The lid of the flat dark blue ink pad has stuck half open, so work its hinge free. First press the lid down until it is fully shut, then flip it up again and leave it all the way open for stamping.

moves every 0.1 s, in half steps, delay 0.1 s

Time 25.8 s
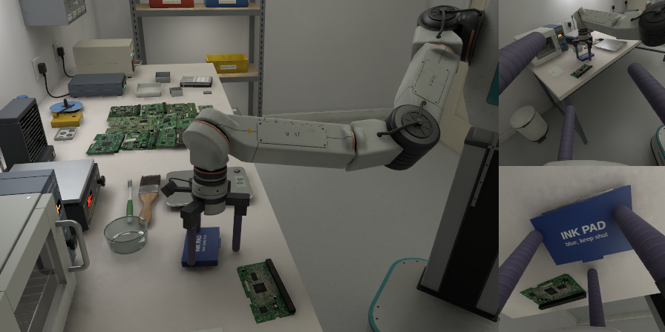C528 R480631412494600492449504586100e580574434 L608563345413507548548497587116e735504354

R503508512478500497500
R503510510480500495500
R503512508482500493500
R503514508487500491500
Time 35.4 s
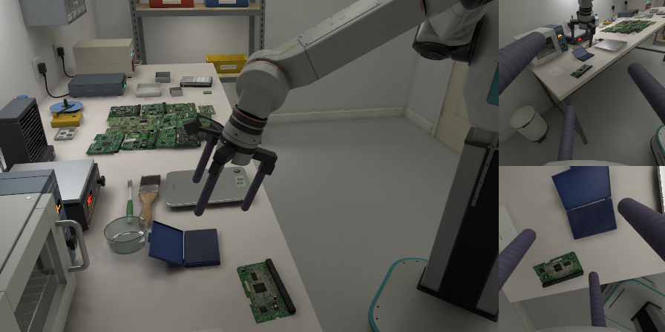C528 R485599411463593494441482579116e594494429 L608563345413507549548497587116e735504354

hold
hold
hold
hold
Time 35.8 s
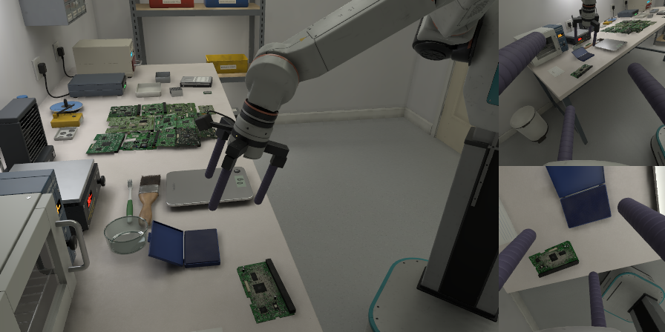C528 R489598413466594495440483579116e597491430 L608563345413507548548497587116e735504354

hold
hold
R500498504
hold
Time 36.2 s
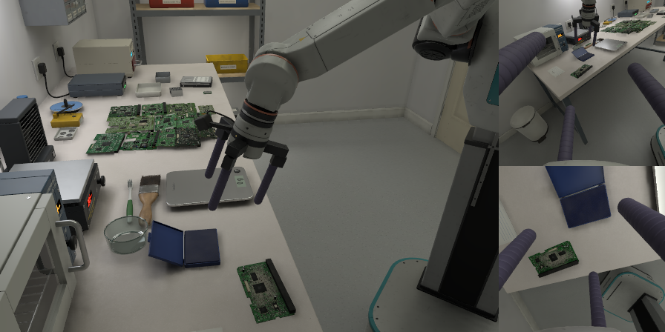C528 R489598413466594495441483579116e597491430 L608563345413507548548497587116e735504354

hold
hold
hold
hold
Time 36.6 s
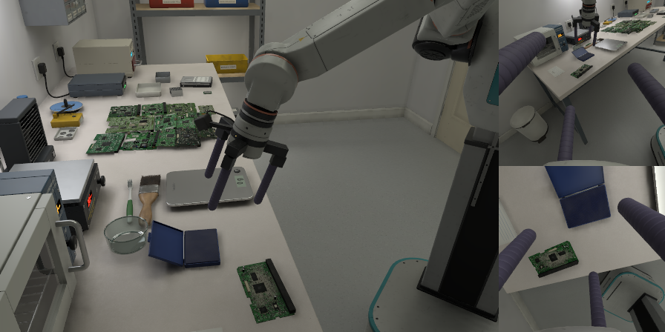C528 R489598413466594495441483579116e597491430 L608563345413507548548497587116e735504354

hold
hold
hold
hold
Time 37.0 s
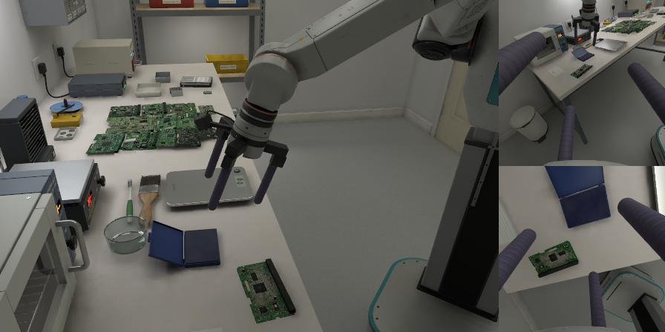C528 R489598413466594495441483579116e597491430 L608563345413507548548497587116e735504354

done
